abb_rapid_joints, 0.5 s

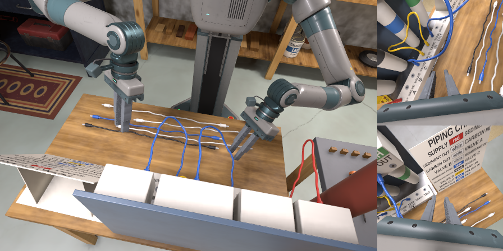R joints 90 46 -89 112 -108 89 -73, 640 -257 252, 30 -10 -95, -63 -76 -12, 26. L joints 42 40 -54 122 -135 77 2, 593 114 123, 43 -37 -83, -84 -50 -21, 26. Torso joints 738. Base. Camera 1005 -24 800, -59 -5 -80, -17 98 6
T_ROB_R: MoveAbsJ [90.2,46.0,-89.3,112.1,-108.3,89.1,-73.2], vmax, fine, tool0;
T_ROB_R: g_MoveTo 26.3;
T_ROB_L: MoveAbsJ [42.1,39.6,-53.7,121.7,-134.7,76.8,2.1], vmax, fine, tool0;
T_ROB_L: g_MoveTo 26.4;
Set_torso [738.2];
Set_base [0.0,0.0,0.0];

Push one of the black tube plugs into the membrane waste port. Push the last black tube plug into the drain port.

T_ROB_R: MoveAbsJ [84.0,57.0,-94.4,115.7,-113.5,90.9,-54.1], vmax, fine, tool0;
T_ROB_L: MoveAbsJ [56.5,27.0,-67.7,118.6,-124.8,104.0,2.4], vmax, fine, tool0;
